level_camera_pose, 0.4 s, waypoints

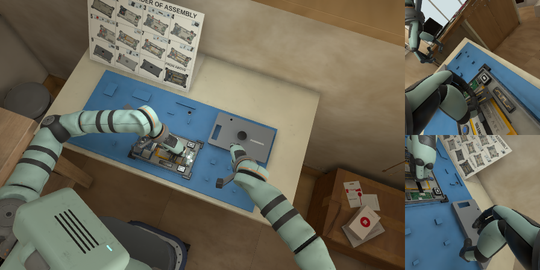R 129 901 266, 0 100 0, -6 0 100, 14, tips 14 21 91, 14 58 92, 5 36 62. L -61 962 305, -1 100 0, -94 -1 33, 0, tips 14 -33 90, 16 -45 92, 5 -38 53. Base. Camera 996, 3 93 36, 100 -3 0
R532725316500600500494500600014t500500500i500500500m500500500 L485741326499600500406499533000t500500500i500500500m500500500 B500500500

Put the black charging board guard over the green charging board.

L497743323500600500404500529000t501493496i501506497
